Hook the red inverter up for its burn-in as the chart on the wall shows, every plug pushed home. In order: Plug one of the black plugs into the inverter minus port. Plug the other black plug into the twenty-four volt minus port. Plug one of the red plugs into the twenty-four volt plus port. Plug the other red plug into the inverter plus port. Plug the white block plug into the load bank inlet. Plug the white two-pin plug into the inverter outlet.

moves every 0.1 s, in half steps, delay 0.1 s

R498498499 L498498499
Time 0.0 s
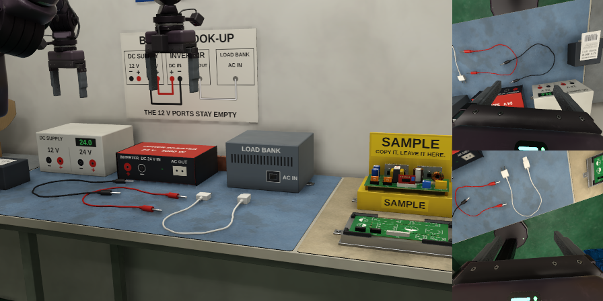C513 R470531549500600500581500442110e457441476 L384543638500600500419500558110e314454619

L497502498500508500500
L498508496499522502460
L500514493499538504460
L503518492498550506460
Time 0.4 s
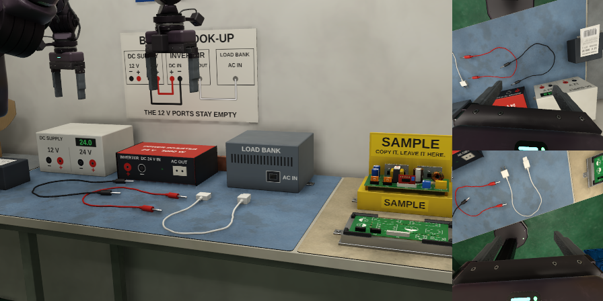C513 R470531549500600500581500442110e457441476 L384544638499600499426500568099e315454619

L504522491497556508460
L502524490497560508467e540494491
L501526491497562508500e537504496
R497498498 L503524492497564508500e532514503
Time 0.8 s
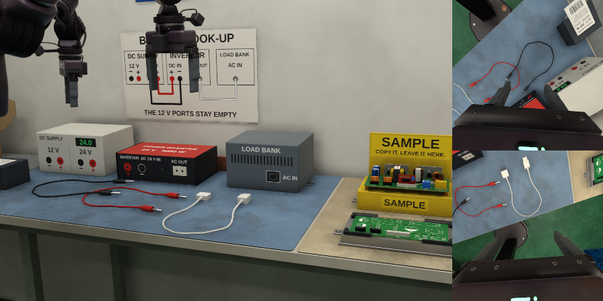C513 R470531549500600500581500442110e457441476 L386550636493600499463498593065e321453618

L503526492498564506500e534508500
L503526492500564507500e532510500
L501526491501562508500e530516502
L503526492503562507500e528508498
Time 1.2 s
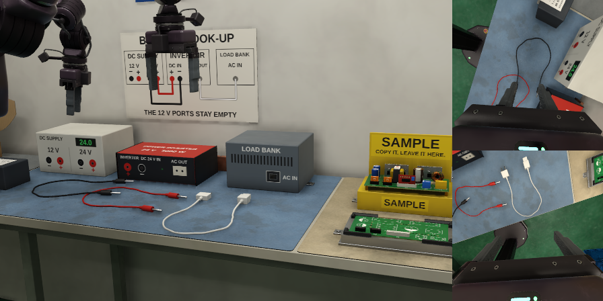C513 R470531549500600500581500442110e457441476 L387556635487599503511498599044e328455618

L505526493503564507500e524510500
L503524495503562507500e520516502
L503524495504562505500e519514501
L505524493505562506500e514516505
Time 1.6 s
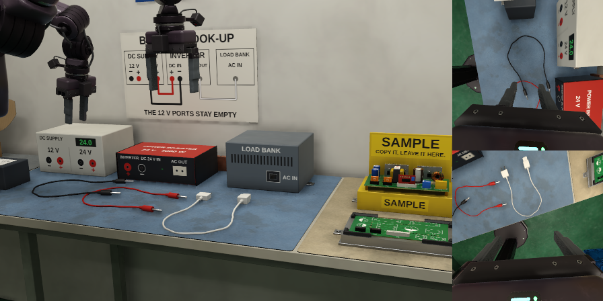C513 R470532549500600500581500442110e457441476 L388562634485598512556499583044e332457618

L505526493507562505500
L506526495507564505500e505518506
L506524495508564503500e501518508
L506524495506562502500e500514507
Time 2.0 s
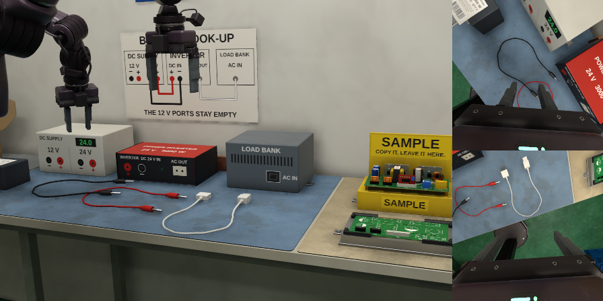C513 R470532549500600500581500442110e457441476 L390568633490597523589499546044e334460619

L508526496506562502500e494522513
L509526494507562500500e483534520
L510526492508564499500e472548527
L507524493508564499500e466546525
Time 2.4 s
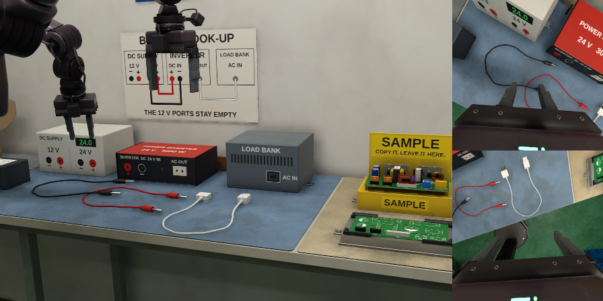C513 R470531549500600500581500442110e457441476 L393574632502595530600498499044e332465622

L507524493508562499500e463542521
L510524490508562496500e465530515
L511524488508564496500e463522511
L511524488506564495500e455532512
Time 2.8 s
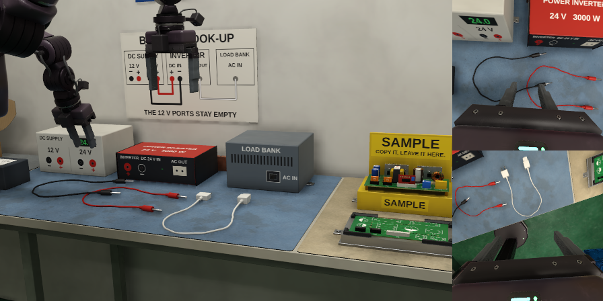C513 R470531549500600500581500442110e457441476 L395579630519593531588498452044e324474627

L511526488505564493500e444548514
L510524490505564493500e444542510
L508526489505564493500e449542506
L510526485506564492500e456540503
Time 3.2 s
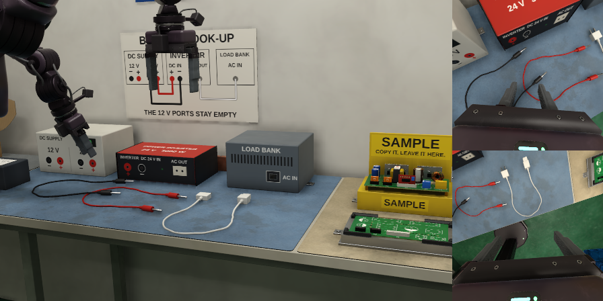C513 R470531549500600500581500442110e457441476 L398585627535591521554498416044e313481629

L510524485504560491500e467536501
L508524486503556492500e471534499
L505522489502550494500
L502522490502544494500
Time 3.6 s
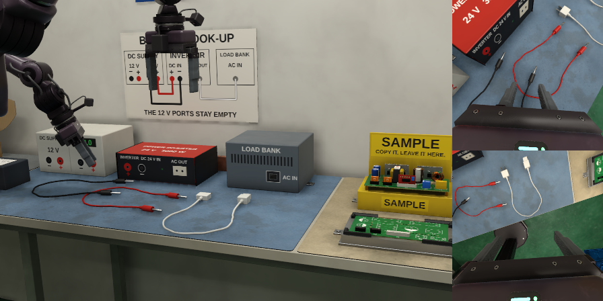C513 R470531549500600500581500442110e457441476 L400591625546588505513499401044e304489630

Re500498507 L501524491502536494500e497526500
L500530493501530496500e503534500
L498526496500522497500
L500512497501512498500
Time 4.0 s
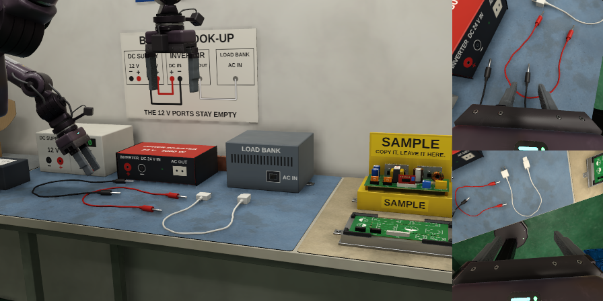C513 R470531549500600500581500442110e457441476 L401597623549587493487500401044e303495629

hold
L498500496
hold
hold
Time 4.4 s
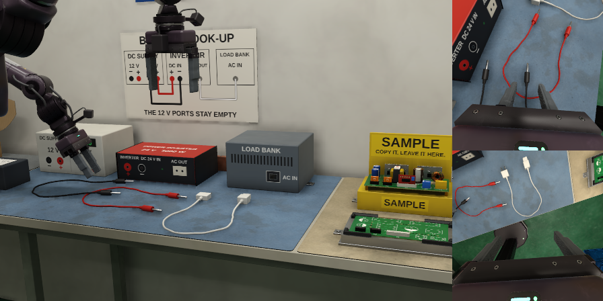C513 R470531549500600500581500442110e457441476 L401598623549587492483500401044e304495630

hold
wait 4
L512516496500498500500
L525534496498496499500
L528540495500496500500
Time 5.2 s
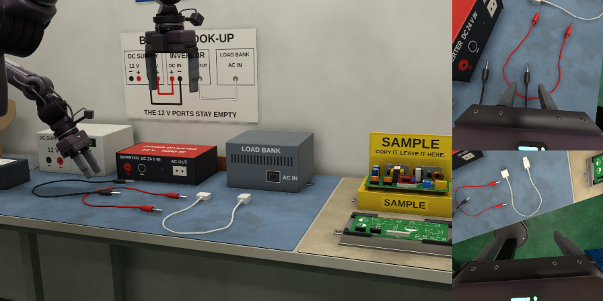C513 R470531549500600500581500442110e457441476 L402600623549587492484500401044e306496630

L524536497
L517530497500498500500
L510524497
L504522498
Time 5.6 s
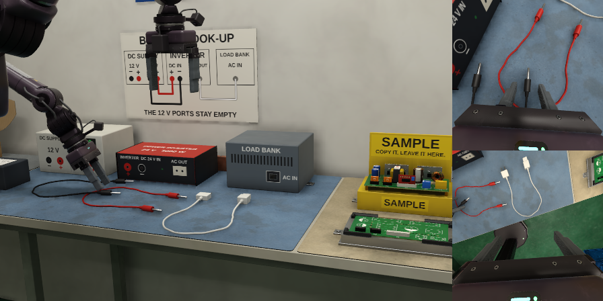C513 R470531549500600500581500442110e457441476 L408608622549587493486500401044e313502630

L502520497
L501512498
hold
hold
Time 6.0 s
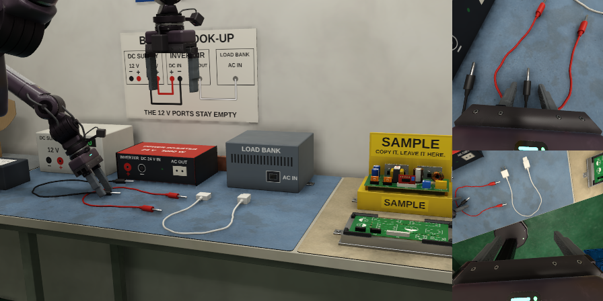C513 R470531549500600500581500442110e457441476 L409613622549587493487500401044e315505629

L497498498500500500460
L498498499500500500460
L498498499500500500460
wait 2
L498500499501500498464
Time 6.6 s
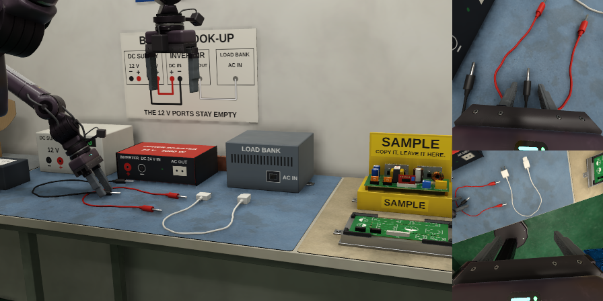C513 R470531549500600500581500442110e457441476 L409613622549587493487500401036e315505629

hold
hold
hold
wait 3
L497470500499486502500
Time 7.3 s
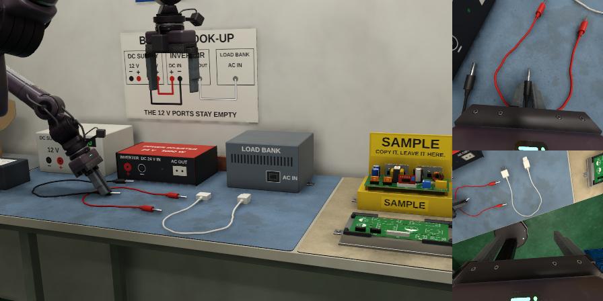C513 R470531549500600500581500442110e457441476 L409613622550586493487500401015e315505629

L499440504499472502500
L506430509500462500500
L509440511500454500500
L517458517502450501500e520488502
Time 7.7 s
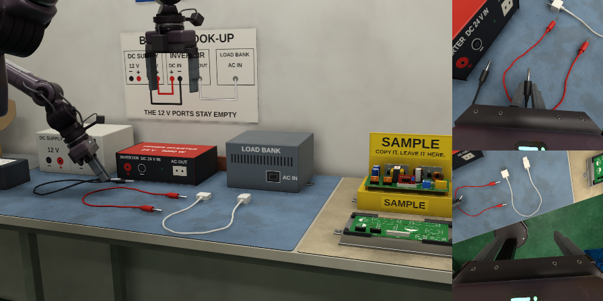C513 R470531549500600500581500442110e457441476 L410601623550587504510499400015e311501630

L523478519502450501500
L527488521500450500500
L524492522500448500500
L523494519500448500500
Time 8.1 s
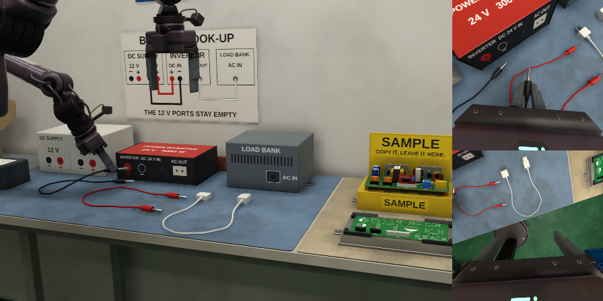C513 R470531549500600500581500442110e457441476 L415597628544587523547500412015e317501630

L523492519503450500500
L521494519502450501500
L520500521500450500500
L517510521500456500500
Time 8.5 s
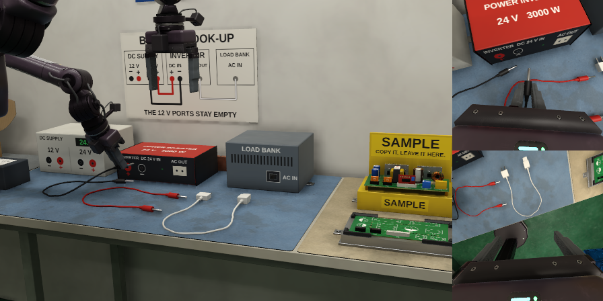C513 R470531549500600500581500442110e457441476 L420596632533587537574500433015e330505627

L514518522500462500500
L507528522500470500500
L502534521500478500500
L500524514501486498500
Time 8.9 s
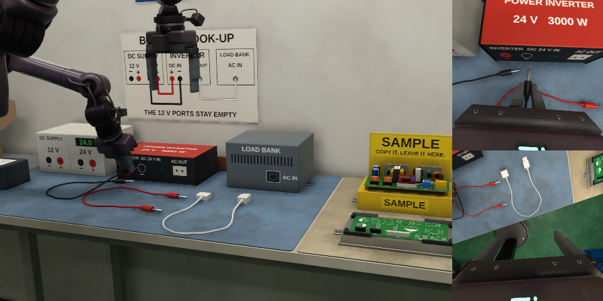C513 R470531549500600500581500442110e457441476 L423600637521587545590500457015e340510623

L499510504501494498500
hold
L498498499500500500500
hold
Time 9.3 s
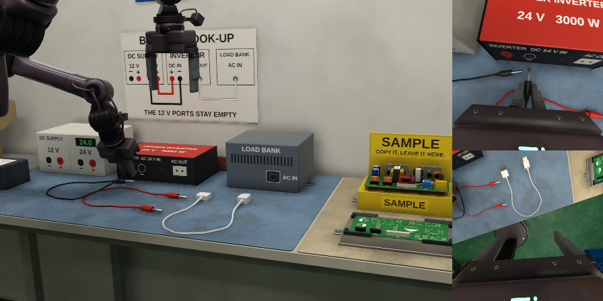C513 R470531549500600500581500442110e457441476 L424604639518587546593500463015e343513621

hold
hold
L502498514
L507498529503500500500
L507496532
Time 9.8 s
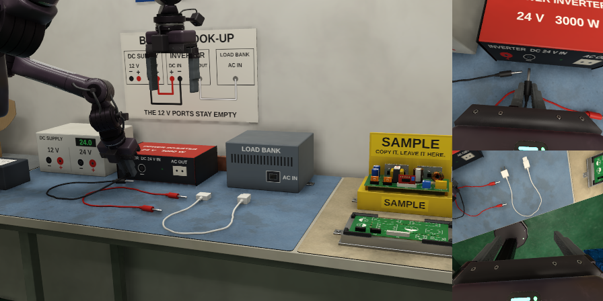C513 R470531549500600500581500442110e457441476 L424604640518587546593500463015e343513621

L508496527
L509498526501500498500
L507498525
L507498525
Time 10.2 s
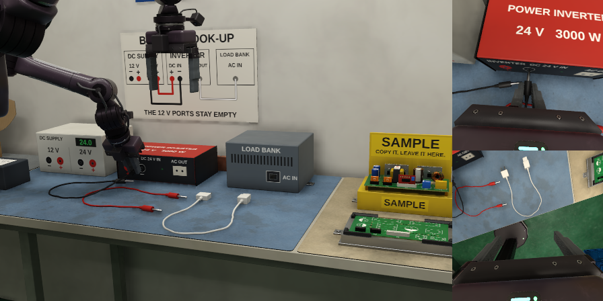C513 R470531549500600500581500442110e457441476 L427603647518586547593500464015e345512620

L508498527
L509498529
L510498534
L510498531
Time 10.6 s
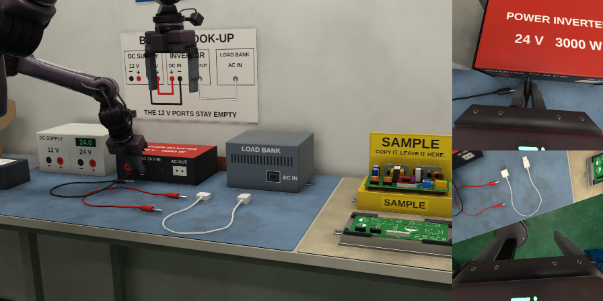C513 R470531548500600500581500442110e457441476 L428603651518587547593501463015e347512619

L507498522
L506498523
hold
hold
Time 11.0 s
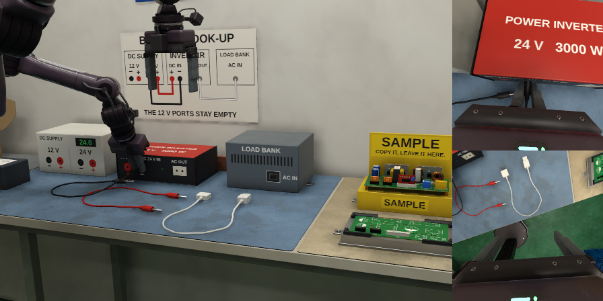C513 R469531548500600500581500442110e457441477 L429603653518587546593501463015e348512618

L500498507
L495498497
L495498494e498494503
hold
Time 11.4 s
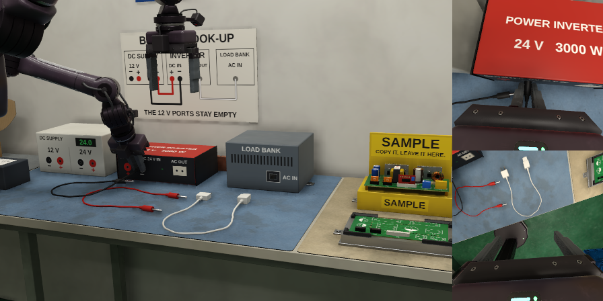C513 R470532549500600500581500442110e457441477 L429604653518587547593500463015e347512619

hold
hold
L496496495500500500519
hold
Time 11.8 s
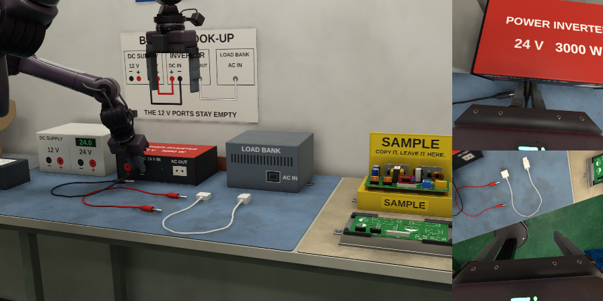C513 R470531549500600500581500442110e457441476 L429604653519586547593500463015e347511620

hold
hold
hold
hold
L494494498500502500500
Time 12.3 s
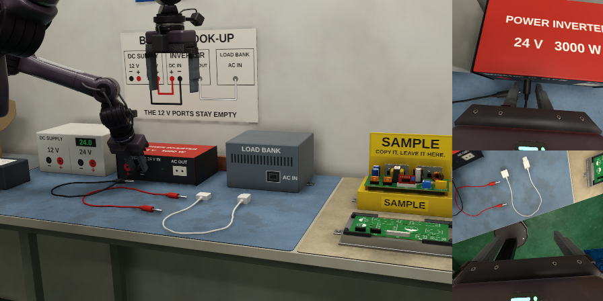C513 R470531549500600500581500442110e457441476 L429603652519586547593500463034e347511620

L492468487502512501500
L484442477503524502510
L465442480502534504500
L444458493502538504500
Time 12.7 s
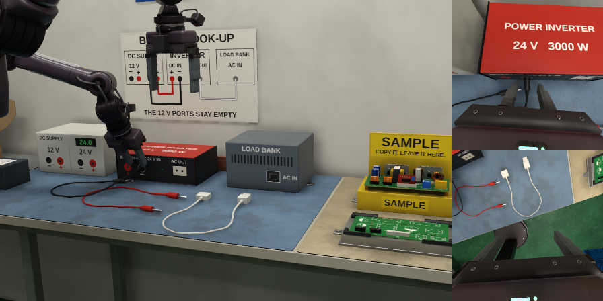C513 R470532549500600500581500442110e457441476 L427597649522586547589502455044e342507623

L443478504502546504500
L452496510504556505500
L459502510505560506500
L461502507505562506500
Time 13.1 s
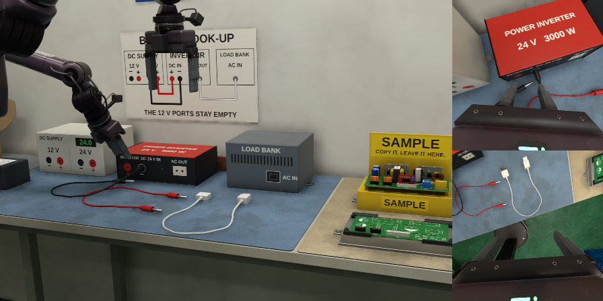C513 R470531549500600500581500442110e457441476 L416591649534586539567506426044e324500629

L465500505507564505500
L468500504508564503500
L473502500506560502500e468484500
L477506501506556502500
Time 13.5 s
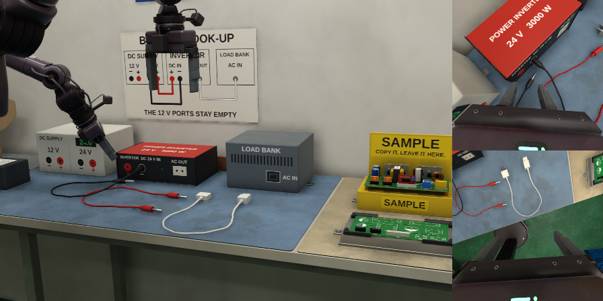C513 R470531549500600500581500442110e457441476 L409592651546586523525513404044e310495630

L484516501506546502500
L490524500504534501500
L494524498503522500500
L497520498501512498500
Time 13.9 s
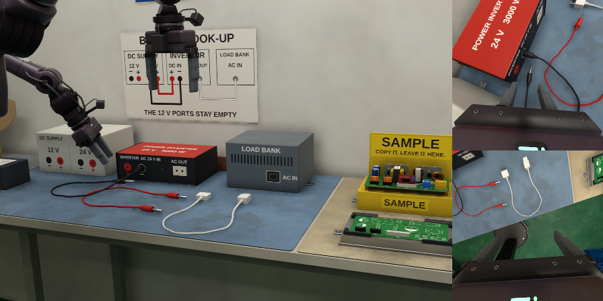C513 R470531549500600500581500442110e457441476 L405595651551586511493517402044e308494630

L498510496
hold
L498498499
hold
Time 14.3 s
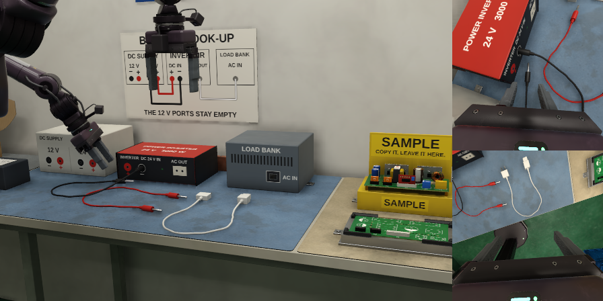C513 R470531549500600500581500442110e457441476 L405598651552585507485517403044e308496630

hold
L512512501500502500481
L525526503
L529532501502502501500
L526532501
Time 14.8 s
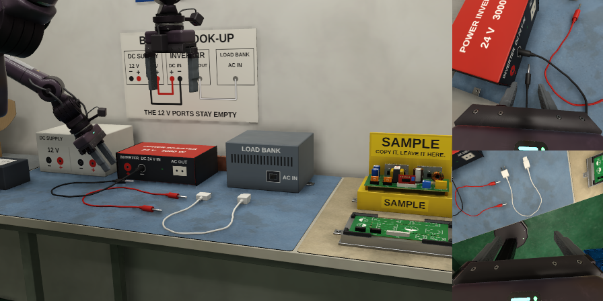C513 R470531549500600500581500442110e457441476 L408601652552585507484517403044e312498630

L519530501
L512528501
L507526500
L506524499
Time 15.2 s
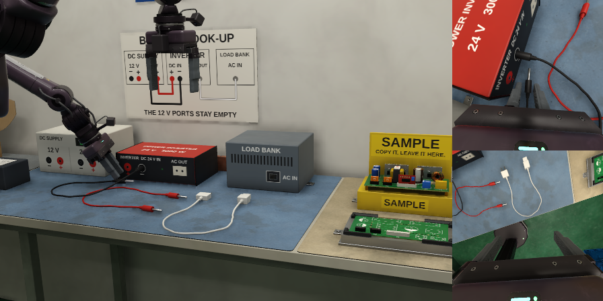C513 R470531549500600500581500442110e457441476 L413608652551585507484518403025e319503629

L501516498
hold
hold
L498498499500502500475
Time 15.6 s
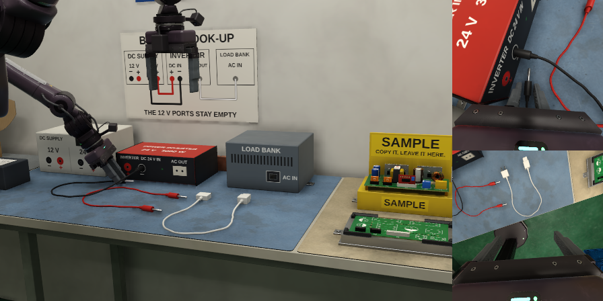C513 R470531549500600500581500442110e457441476 L414612652552585507484518403025e321505629

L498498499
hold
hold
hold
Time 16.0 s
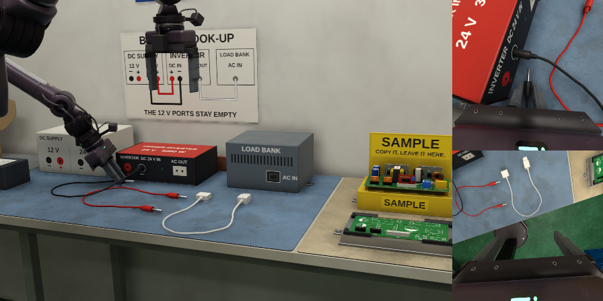C513 R470531549500600500581500442110e457441476 L414612652552585507483518403015e321505629

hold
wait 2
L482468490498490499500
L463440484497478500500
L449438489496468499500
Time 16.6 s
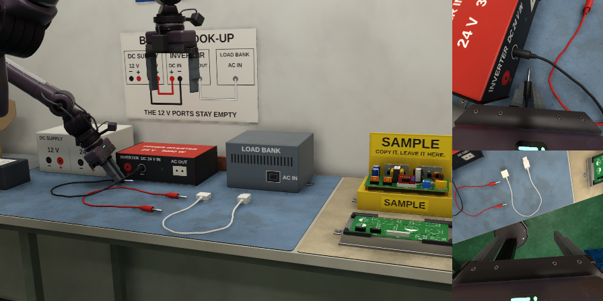C513 R470531549500600500581500442110e457441476 L413612652551586507484518403015e318504629

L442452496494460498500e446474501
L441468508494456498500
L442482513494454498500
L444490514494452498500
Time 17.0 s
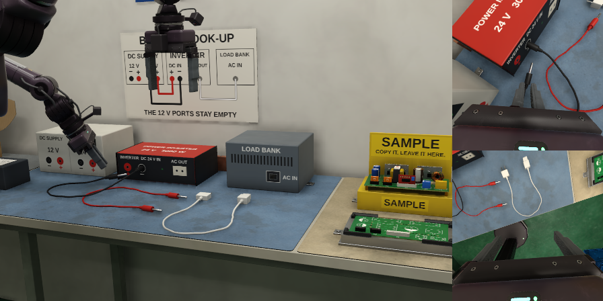C513 R469531549500600500581500442110e457441476 L400599651548585519515514402005e304497629

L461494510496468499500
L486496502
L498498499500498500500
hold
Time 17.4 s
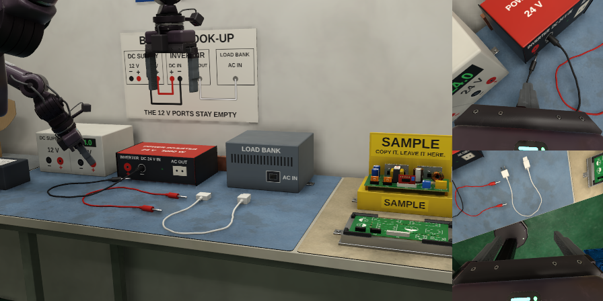C513 R470531549500600500581500442110e457441476 L392598653544586527537510408000e298497628

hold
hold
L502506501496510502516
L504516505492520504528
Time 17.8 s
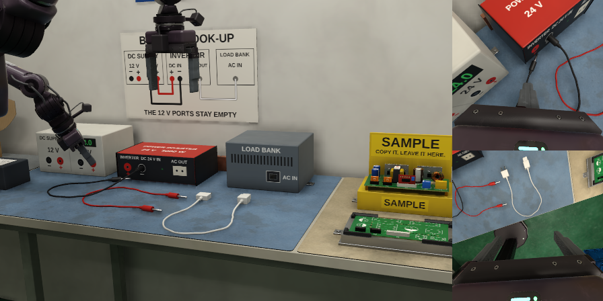C513 R470531549500600500581500442110e457441476 L393598653544586527538510408000e298497628

L505522506491524506500
L507524507489526505500
L507524507489524505500
L505524506492520504500
